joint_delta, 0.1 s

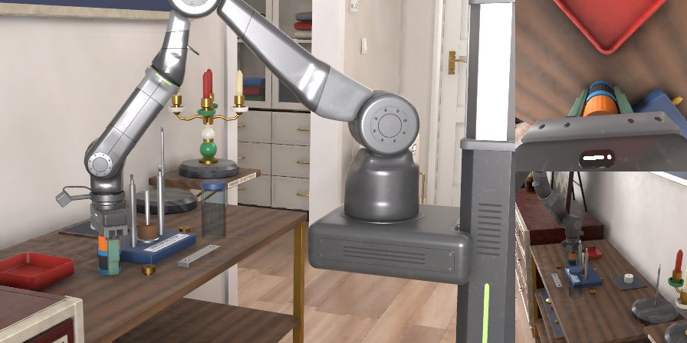R joints -28 61 81 -1 37 -21, 581 196 14, 0 0 -100, 77 -64 0, 44. Torso joints 438. Base. Camera -297 1435 476, 40 -90 -18, -91 -41 0

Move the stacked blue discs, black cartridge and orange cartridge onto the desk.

R500501499500499500513 B500500500
